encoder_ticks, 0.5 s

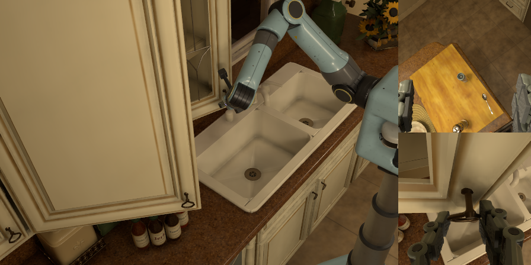R joints -16 141 108 106 -99 -54, 308 -552 1451, -44 -60 -67, -89 38 24, 36. L joints 22 121 78 -46 80 -49, 392 573 1655, 64 -18 -75, -55 -79 -28, 104. Torso joints 688. Camera 1219 226 2442, -51 -52 -69, -67 74 -7
1870,3653,3277,3256,918,1430,36,2303,3424,2941,1528,2957,1490,104,688

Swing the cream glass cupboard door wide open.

1917,3675,3326,3242,968,1426,60,2301,3426,2941,1529,2956,1490,104,688
